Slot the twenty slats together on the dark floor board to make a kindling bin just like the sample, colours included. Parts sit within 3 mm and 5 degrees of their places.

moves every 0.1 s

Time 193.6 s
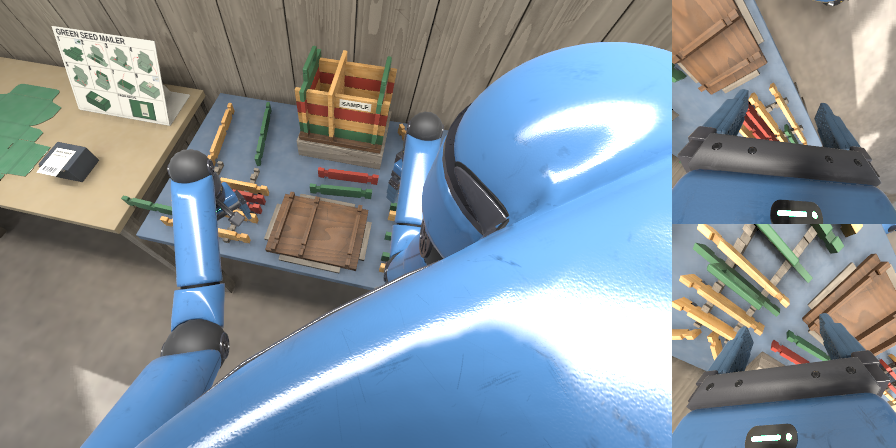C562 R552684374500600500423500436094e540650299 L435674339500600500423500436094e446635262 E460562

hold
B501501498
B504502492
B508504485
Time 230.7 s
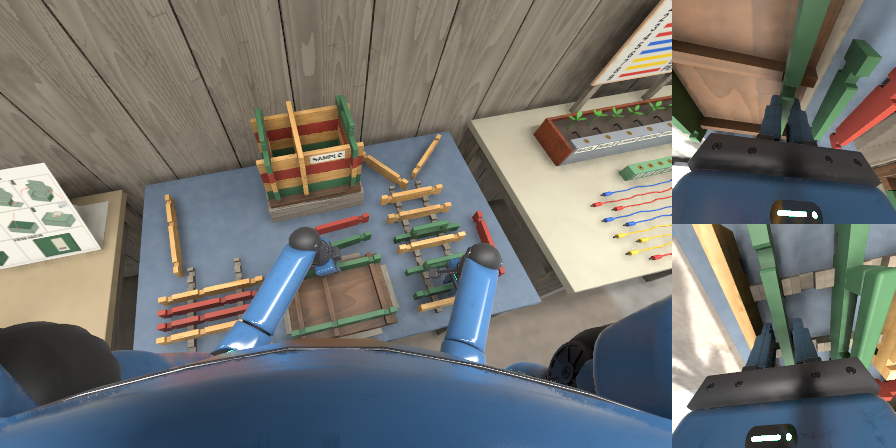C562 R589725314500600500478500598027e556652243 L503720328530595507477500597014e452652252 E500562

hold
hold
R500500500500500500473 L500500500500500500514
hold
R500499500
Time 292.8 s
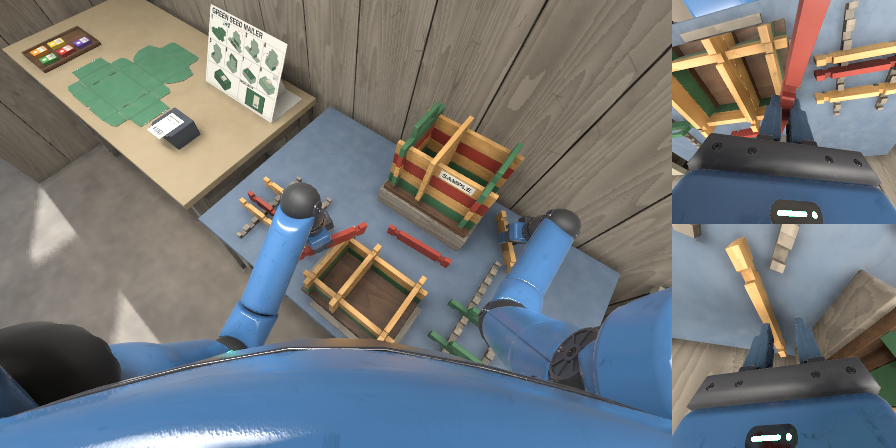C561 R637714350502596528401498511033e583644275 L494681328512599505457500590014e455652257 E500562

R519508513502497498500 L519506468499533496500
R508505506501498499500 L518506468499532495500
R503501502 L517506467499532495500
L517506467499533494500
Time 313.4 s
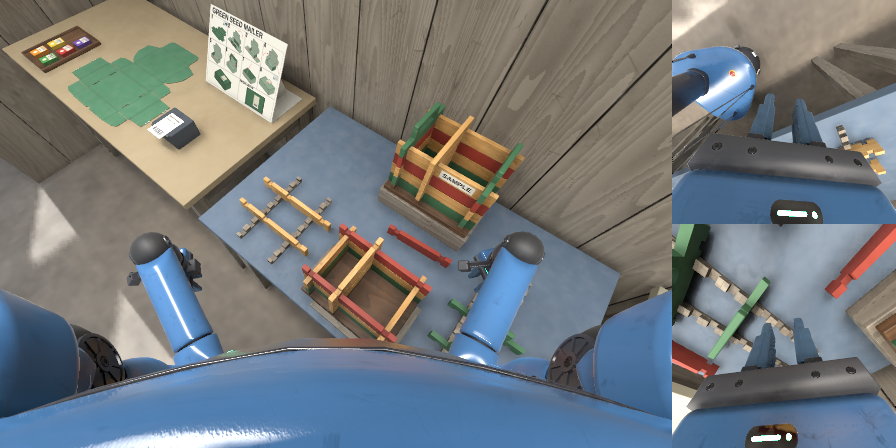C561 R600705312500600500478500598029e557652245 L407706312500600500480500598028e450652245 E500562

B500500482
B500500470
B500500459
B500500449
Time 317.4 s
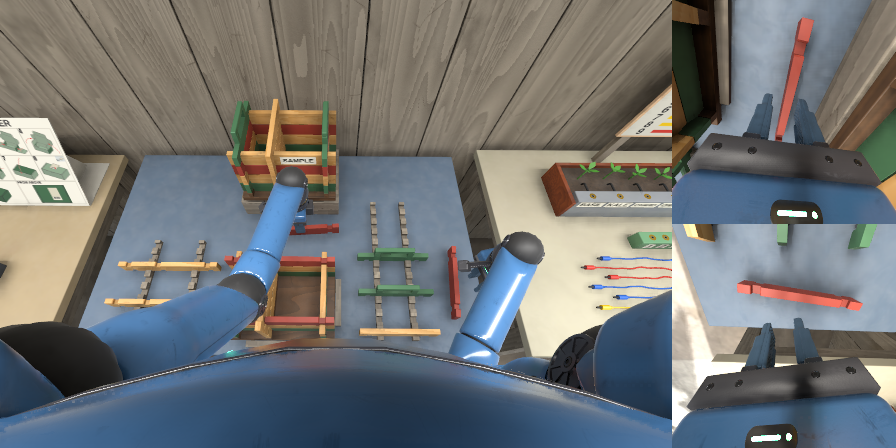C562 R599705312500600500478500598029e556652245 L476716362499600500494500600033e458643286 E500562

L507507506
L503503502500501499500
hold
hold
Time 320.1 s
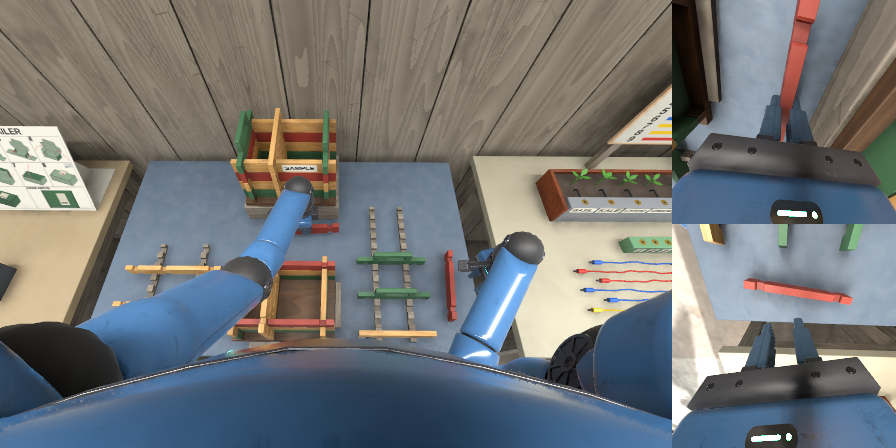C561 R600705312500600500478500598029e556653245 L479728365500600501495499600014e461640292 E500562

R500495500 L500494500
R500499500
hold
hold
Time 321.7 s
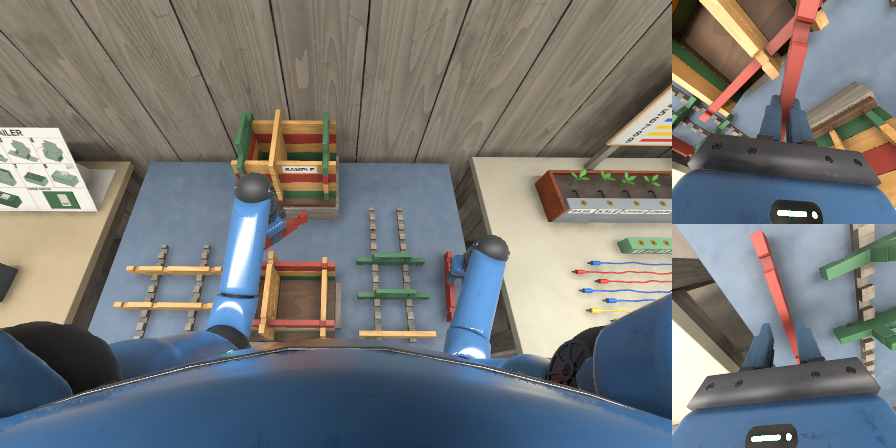C561 R594725319500600500402500521033e558652249 L459691339501600501435500576014e451651263 E500562

R497510502500487500500 L474492465499474501500
R499506501501493500500 L473498464499473501500
L473501464499474500500
R500500500500500500500 L474503465500474500500
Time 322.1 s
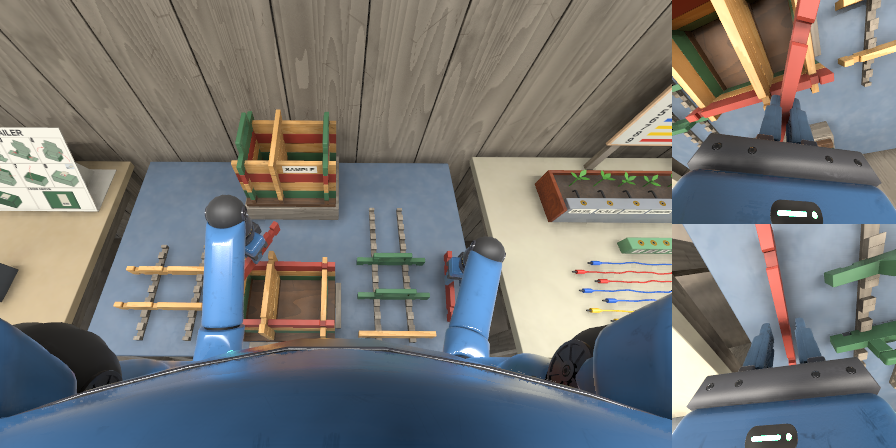C561 R593728320500600500401500512033e559652250 L448691323500600500410500544014e449652248 E500562

L474504465500474500500
R500500500 L474505466499475500500
L476505469499477501500
L482505477500482501500
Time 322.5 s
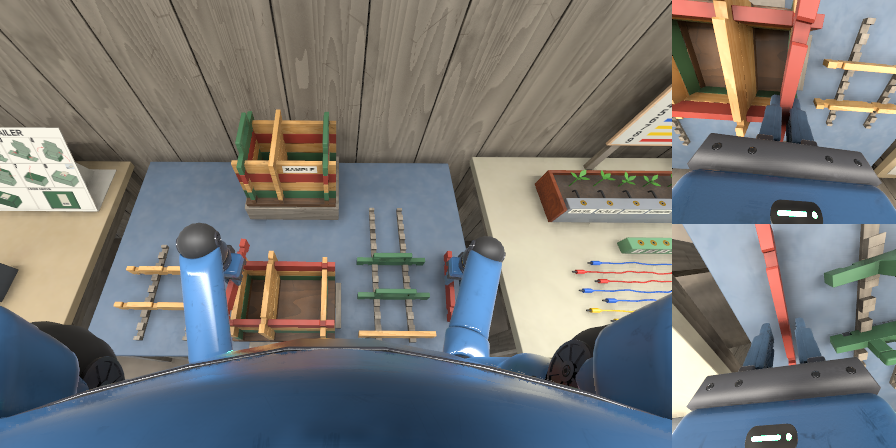C561 R593728320500600500401500512033e559652250 L437693309500600500400500508014e451652234 E500562

L489505485500489501500
L495507492499495500500
L499507498
L500505500500500500500
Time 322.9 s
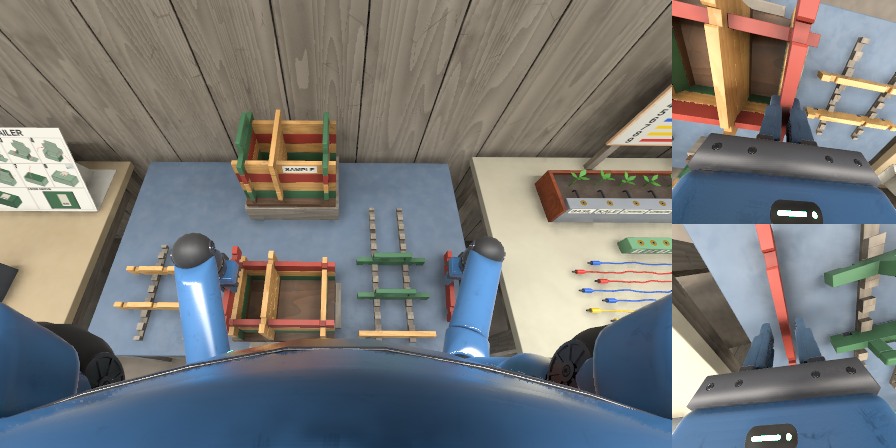C561 R593728320500600500401500512033e559652250 L435696306500600499400500501014e453651230 E500562

L500503500
hold
hold
hold
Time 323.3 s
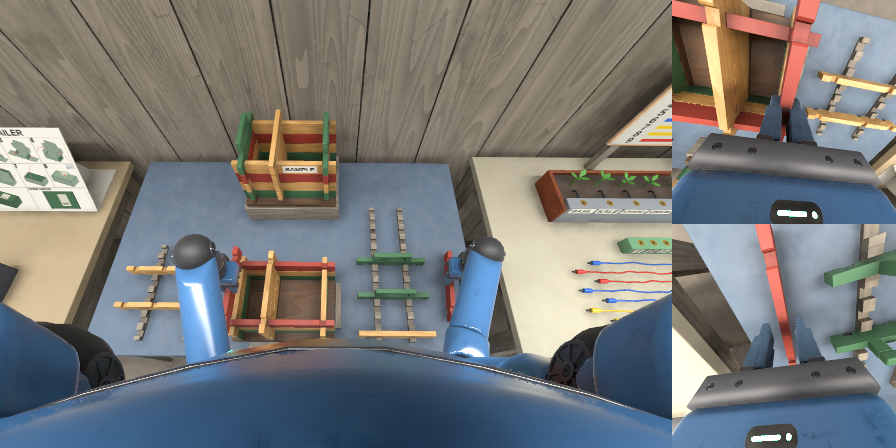C561 R593728320500600500401500512033e559652250 L435696306500600500400500501014e453651230 E500562

R500505499 L500503501
R500511499 L501507501
R500516500 L501508501
R500519501 L500509500
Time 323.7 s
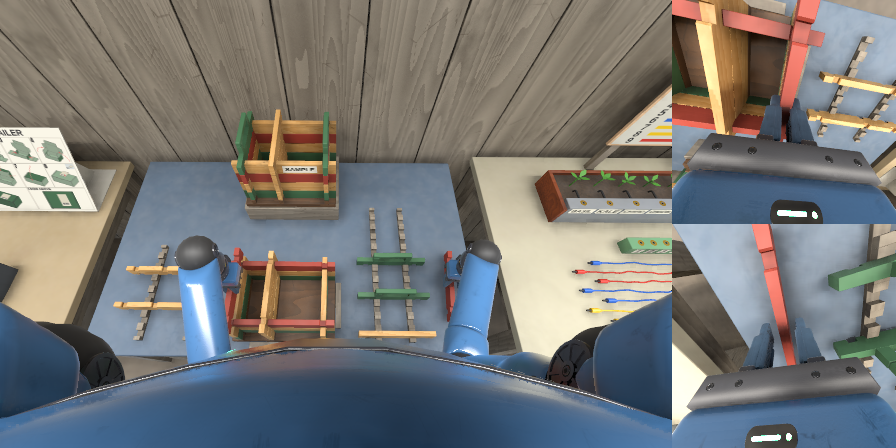C561 R593733320500600500401500512033e559652251 L435700307500600500400500501014e453651230 E500562

R500516500 L500510500
R500510499 L500510500
R500504499 L500508500501500501500
L500506500
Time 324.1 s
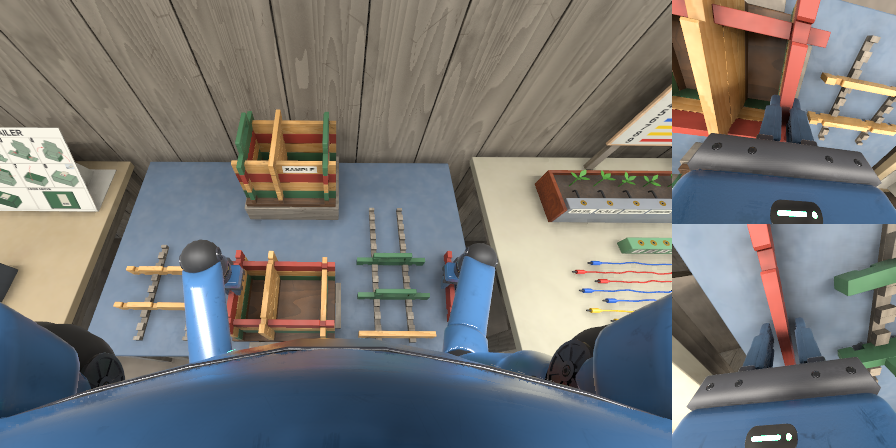C561 R593737320500600500401500512033e560652252 L435704307499600500400499501014e453651229 E500562

R500500500 L500503500
hold
hold
R500499500500499500467 L500500500500500500515
hold
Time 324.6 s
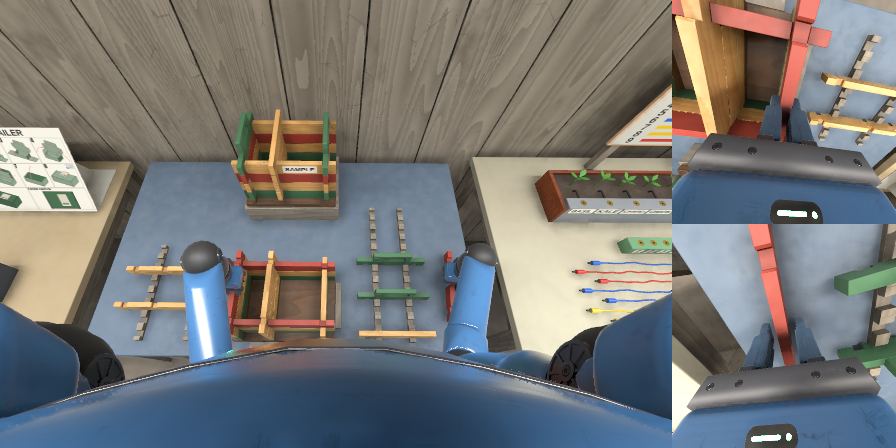C561 R593737320500600500401500511033e560652252 L435704307499600500400499501014e453651229 E500562

hold
hold
hold
hold
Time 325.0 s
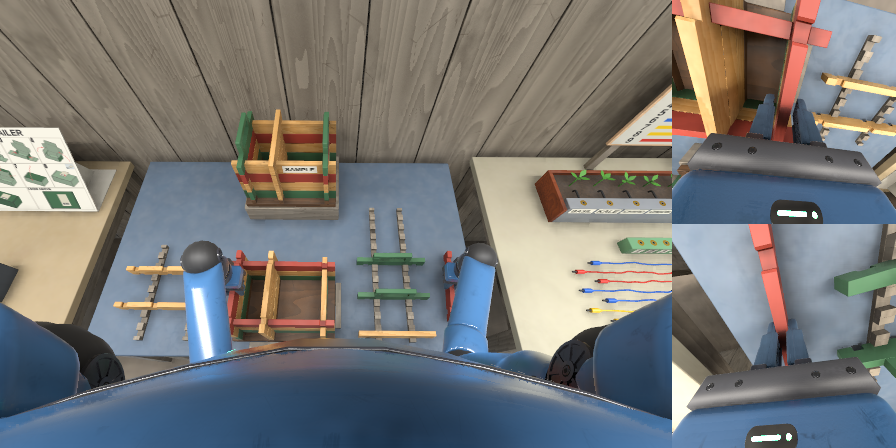C561 R593737320500600500401500511014e560652252 L435704307499600500400499501029e453651229 E500562

hold
hold
R500490500 L499489500
R498479500 L497479499500502500500
R491469498 L491478499500507500500
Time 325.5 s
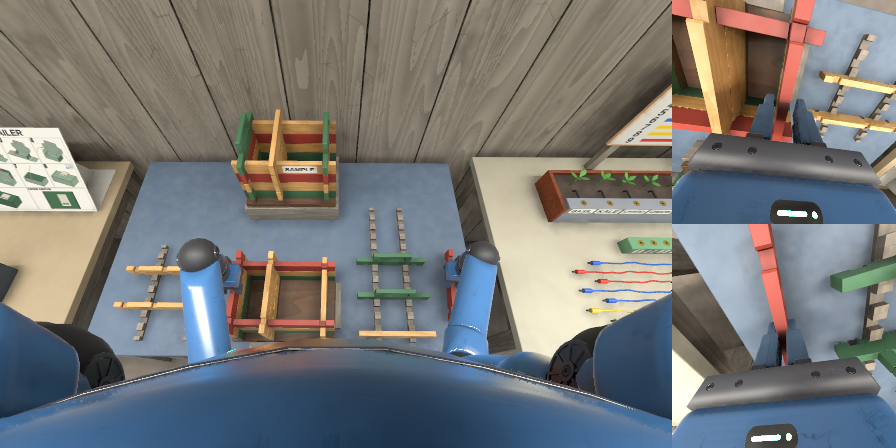C562 R593733320500600500401500511014e559652250 L434700306499600501400499503029e453651229 E500562

R481462497 L483482499500513500504
R466463495500499501500 L473494498499521500500
R453467493 L464507498499527500500
R446471492500499500500 L461516498500529500500
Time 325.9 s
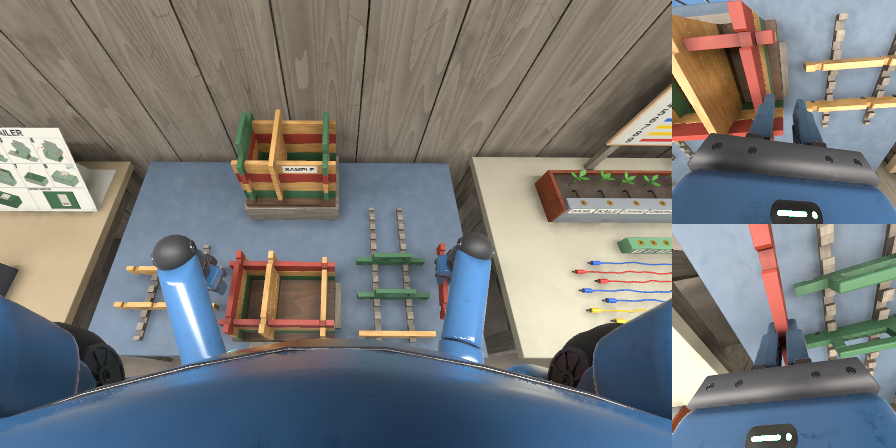C561 R579717318500600500401500510014e555652241 L423697306500600500405500532032e454651234 E500562

R445473492500498500500 L461520498500530500500
R443477492499498501500 L461522497500530501500
R442481492499498501500 L461523497500530501500
R441484491500498501500 L461523498500530501500
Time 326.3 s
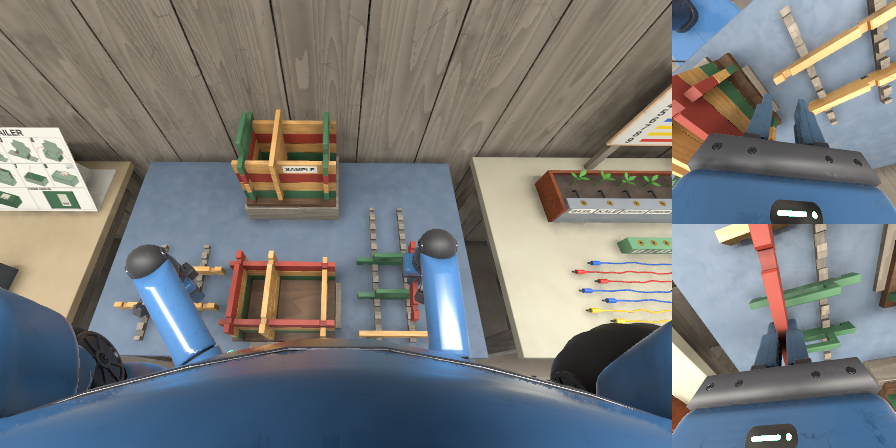C561 R554706314501600500400501507014e558652235 L406706305500600500430500571033e453652241 E500562

R440485491 L461523498500530501500
R440485491500498501500 L461523498500530501500
R440484491499498501500 L461523498500530501500
R440484492499498501500 L462523498500529501500
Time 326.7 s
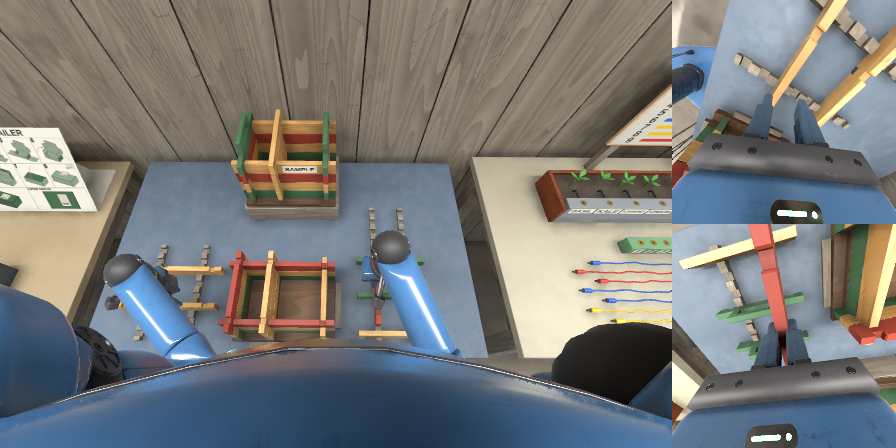C561 R528699310501600500400501505014e560652238 L388717304500600500469500595033e446652249 E500562

R440485492 L466521498500526500500
R440487491500498501500 L474517498500519500500
R444489492 L484513499500512501500
R457495494499499501500 L492508500500507501500
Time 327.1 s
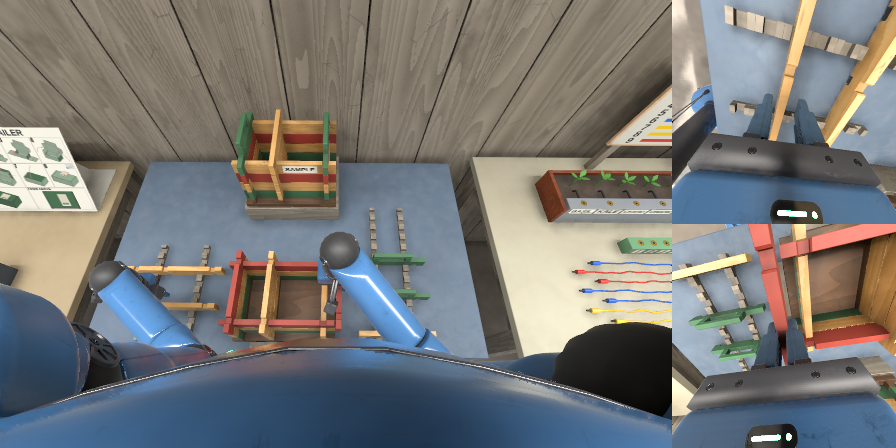C562 R503694306501600501400501502014e555652248 L377725303501600500498500600033e439651254 E500562

R472502496499499501500 L497503500500503501500
R487506498
R497507499
R500505500
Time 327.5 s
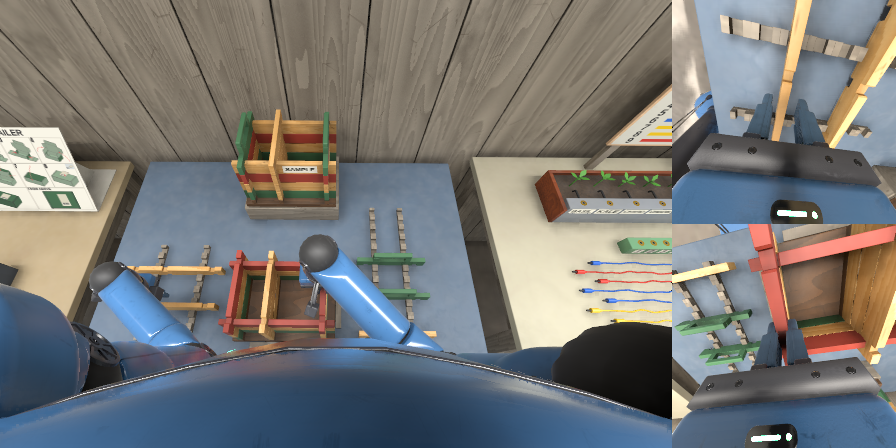C561 R495696305500600500400500501014e551652251 L376725303500600500501500600033e438651255 E500562

R500502500
R499501500
hold
hold
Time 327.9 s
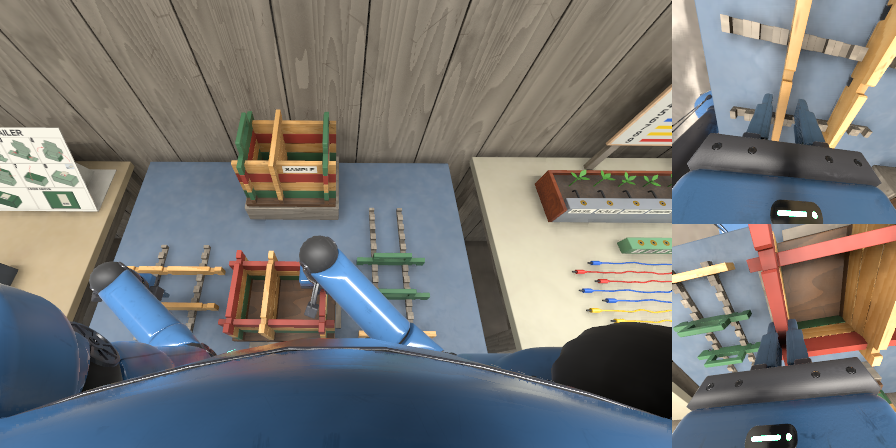C561 R495697305500600500400500501014e552652251 L376725303500600500501500600033e438651255 E500562

hold
R501502500 L500505499
R501506500 L500511499
R500509500 L500517500
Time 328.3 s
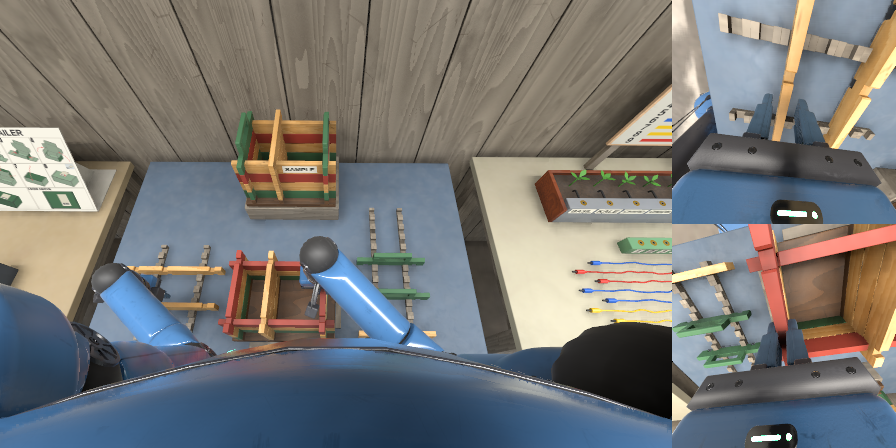C561 R495698306500600500400500501014e552652251 L376728303500600500501500600033e437651255 E500562

R500509500 L500520500
R500510500 L500516500
R500510500 L500509500
R501509500 L500504500
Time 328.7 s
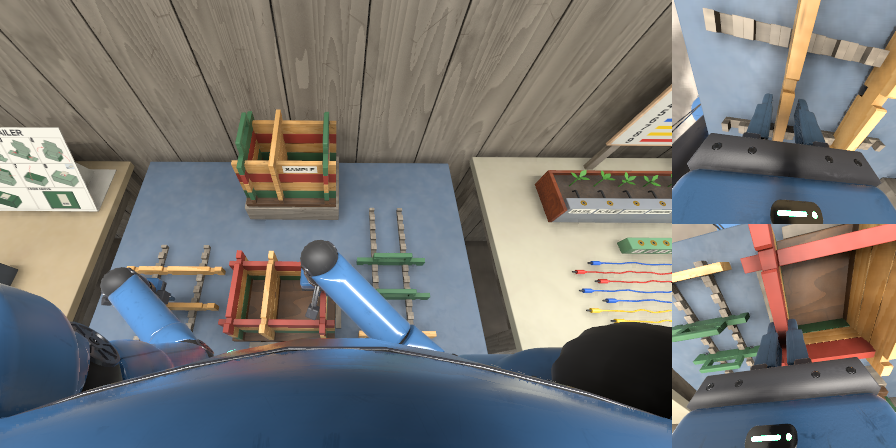C561 R495702306500600500400500501014e552652250 L376735303500600500501500600033e436651256 E500562

R501506500
R500503500
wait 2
R500500500
hold
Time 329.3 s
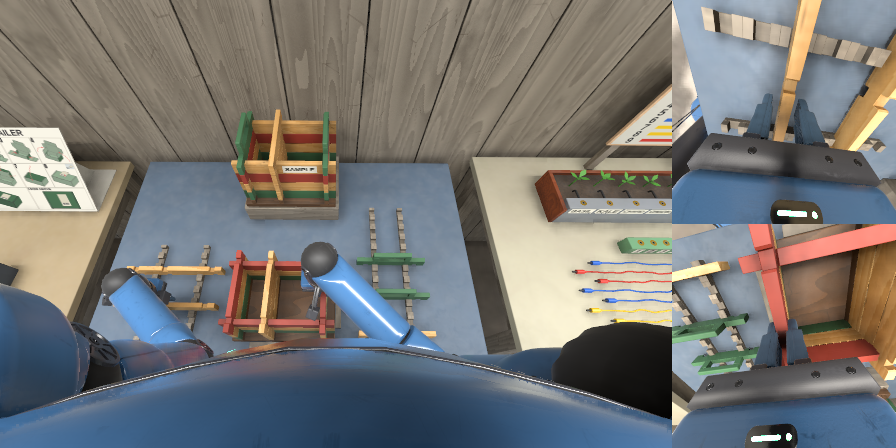C561 R495704306500600500400500501014e552652250 L376735303500600500501500600033e436651256 E500562

hold
hold
R500500500500500500515 L500500500500500500467
hold
R500501500
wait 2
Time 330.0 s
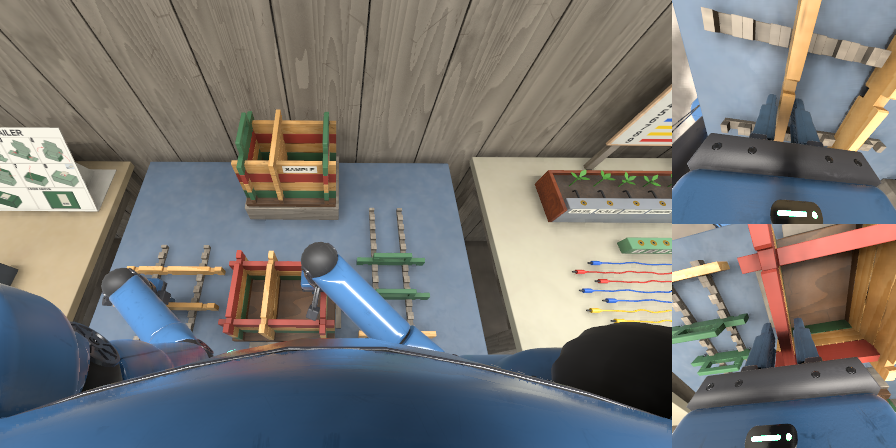C561 R495704306500600500400500501029e552652250 L376735303500600500501500600016e436651256 E500562

hold
hold
hold
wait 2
R501490499 L501490500
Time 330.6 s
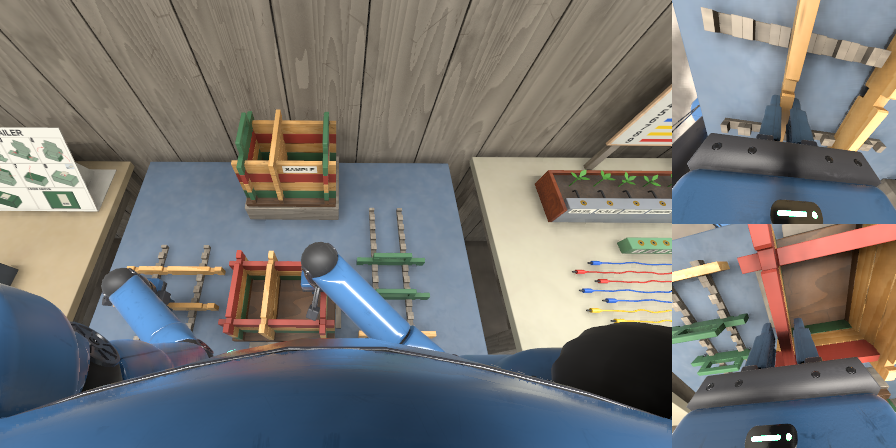C561 R495704306500600500400500501029e552652250 L376735303500600500501500600014e436651256 E500562

R502481499 L503479501
R508477500500502500500 L508465502
R516478501500504500500 L514453502
R531489502500507500500 L520447504
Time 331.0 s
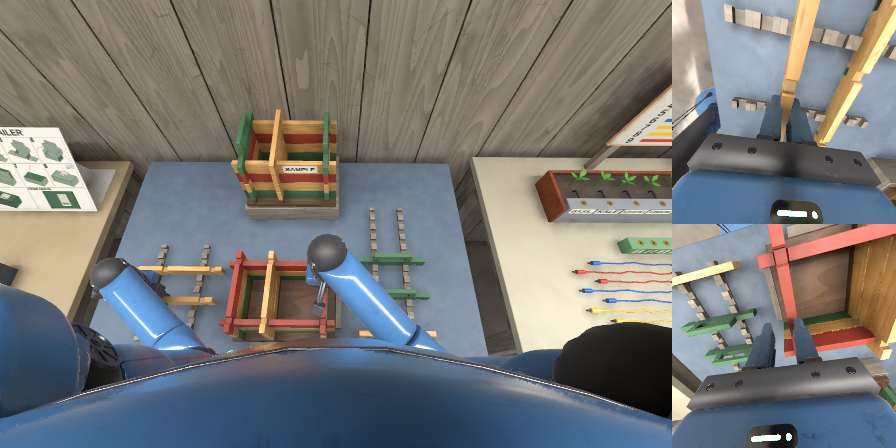C561 R500694306500600500400500505029e554652249 L381718304499600500501500600014e441652253 E500562

R544501502500510500500 L524447505
R552508503500512500500 L527447505
R554511504500512500500 L528449505
R555513503500512499500 L532458506
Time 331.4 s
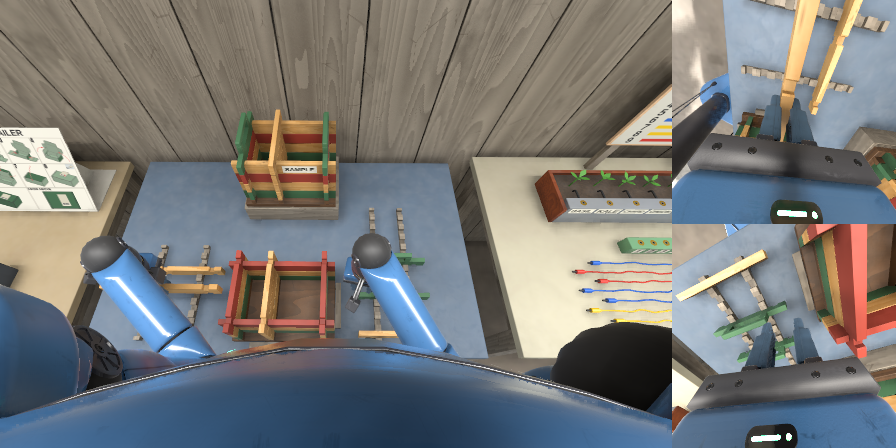C561 R523698307499600500403499523029e560652240 L392695306499600500501500600014e446652249 E500562

R555513503500513499500 L537470506501500500500
R555513504501513499500 L546483501
R556513504501513499500 L554492494
R556513503500513499500 L558497487
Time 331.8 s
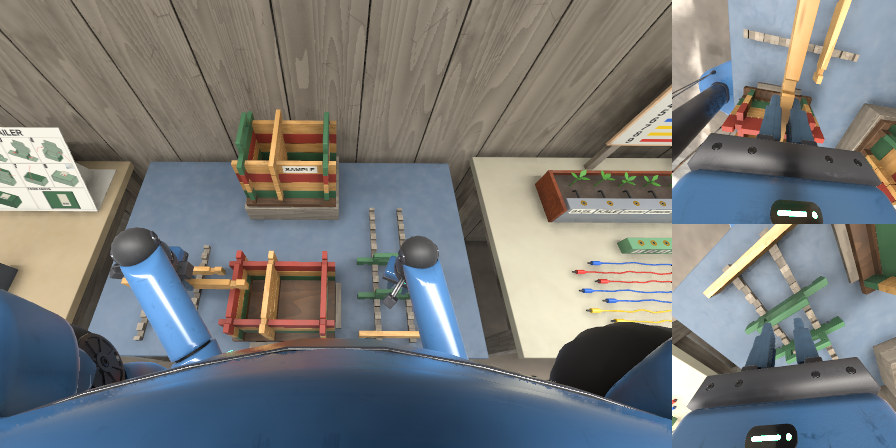C561 R548704309499600500409499542029e560651230 L414688306498600501501499600014e453652241 E500562

R556513503500513499500 L558499481499500498500
R556513503500513499500 L556500479
R556513504500512499500 L555500478
R556513504500512499500 L556500478
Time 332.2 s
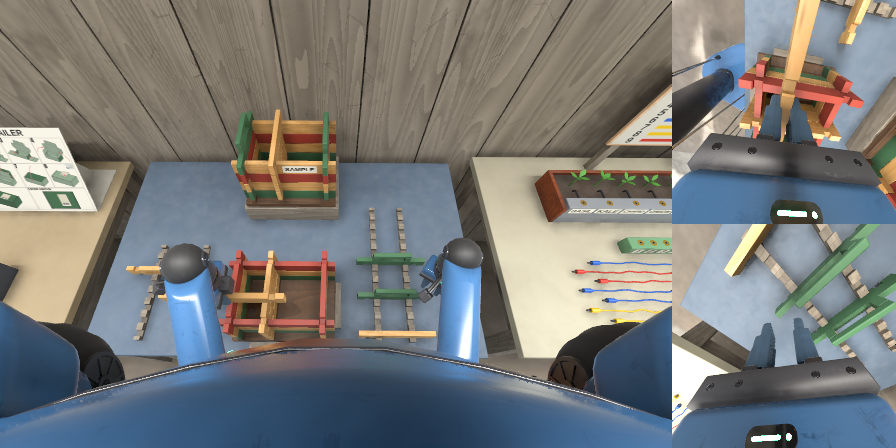C561 R572710310498600500419499559029e554651232 L438688296499600500501500600014e455649223 E500562

R556513504500513498500 L556500479
R553512504500512498500 L553500480
R549511504500511499500 L549501481
R539508503500509499500 L538502485
